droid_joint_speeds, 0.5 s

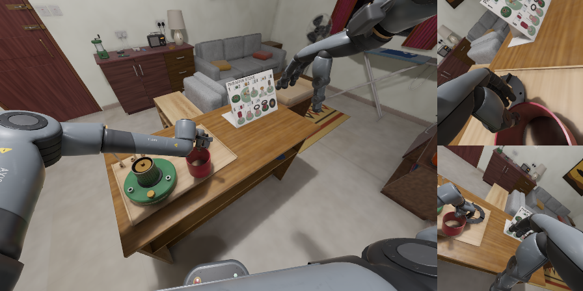R joints 36 91 6 114 -83 90 -157, 439 -244 486, 0 0 -100, 97 25 0, 96, tips 17 -13 122, 29 106 123, 6 107 125, -18 107 121. L joints 86 43 -107 96 45 -43 87, 638 20 122, 0 1 -100, -97 23 0, 21, tips 17 -27 123, 25 -65 125, 6 -64 125, -13 -40 66. Torso joints 705. Camera 130 -10 660, 68 -8 -73, -12 -99 0

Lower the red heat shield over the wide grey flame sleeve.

[0.01, 0.00, -0.01, 0.00, 0.00, 0.00, 0.00, 0.00, 0.000, 0.000, 0.000, 0.000, 0.000, 0.000, 0.000, 0.000, 0.000, 0.000, 0.000, 0.000, -0.02, -0.02, -0.01, -0.02, -0.02, 0.01, 0.01, 0.93, 0.000, -0.007, 0.000, -0.001, 0.013, 0.000, 0.000, 0.014, 0.000, 0.000, 0.000, 0.000, -0.001]
